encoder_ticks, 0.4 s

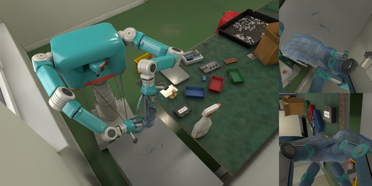R joints 99 12 -126 50 46 51 -74, 538 132 851, -11 93 -35, -68 -33 -65, 29, tips 0 -21 123, 21 0 123, 0 21 123, -21 0 123. L joints 72 51 -40 108 -109 99 71, 522 187 970, 39 -12 -91, 92 15 37, 0, tips 0 9 125, 75 0 122, 0 -3 127, -75 0 122. Torso joints 345. Camera 1002 -49 1756, -58 22 -79, 41 91 -5
3177,2179,610,2612,2568,2624,1208,29,0,-21,123,21,0,123,0,21,123,-21,0,123,2871,2623,1596,3278,806,3177,2855,0,0,9,125,75,0,122,0,-3,127,-75,0,122,345

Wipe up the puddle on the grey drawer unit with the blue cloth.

3165,2147,612,2571,2563,2623,1223,29,0,-21,123,21,0,124,0,21,123,-21,0,123,2871,2623,1596,3278,806,3177,2855,0,0,-24,99,76,0,121,0,43,82,-75,0,122,345
